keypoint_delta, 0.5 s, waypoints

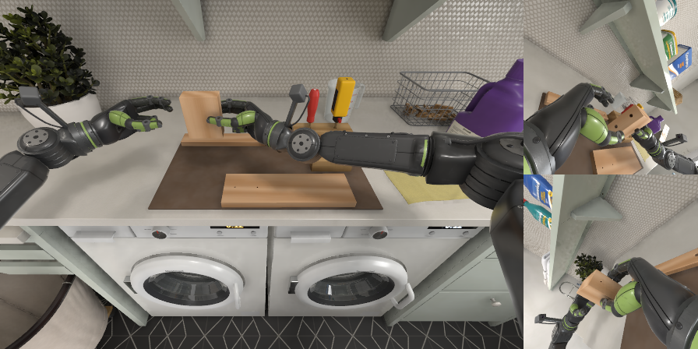R -107 230 467, -100 -2 -3, -3 -1 100, 30, tips 15 23 124, 25 68 125, 7 68 125, -10 43 56, -22 42 51. L -228 227 464, 100 2 1, 1 10 -100, 60, tips 15 -9 125, 24 -84 126, 6 -84 125, -10 -41 66, -21 -39 60. Base. Head 0 41. Camera 438, 0 66 75, 100 0 0

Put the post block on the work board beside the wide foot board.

R560473535535614484525616454t505535487i497482494m498482493r500500500l501499501 L500470476494576553493500514t500500500i500500500m500500500r500500500l500500500 B500500500 E499500
